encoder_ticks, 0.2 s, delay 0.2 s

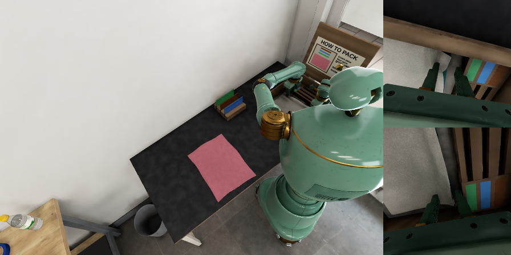R joints 90 18 -110 98 -125 82 14, 425 -47 47, 0 0 -100, 72 -69 0, 33. L joints 79 14 -88 63 104 -96 -55, 561 94 47, -1 1 -100, 72 -70 -1, 32. Torso joints 332. Base. Camera -448 346 1203, 50 26 -83, 19 -96 -19
3068,2247,799,3164,631,2986,2205,33,2946,2211,1042,2767,3236,958,1421,32,332,0,0,2048

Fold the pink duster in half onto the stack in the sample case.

3116,2224,827,3227,647,3040,2252,43,2990,2306,1040,2935,3290,901,1511,43,332,0,0,2048
